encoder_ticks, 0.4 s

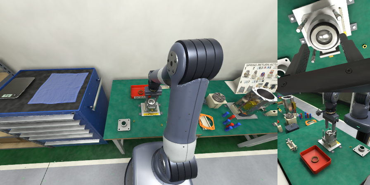R joints -5 31 100 0 48 5, 455 32 145, 0 0 -100, 0 -100 0, 58. Torso joints 532. Base. Head -3 50. Camera 18 150 753, 64 -3 -77, -5 -100 0
1996,2403,3188,2046,2599,2101,58,532,0,0,2048,2014,2616

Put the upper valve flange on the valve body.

1862,2343,3243,2044,2605,2235,102,532,0,0,2048,2015,2615
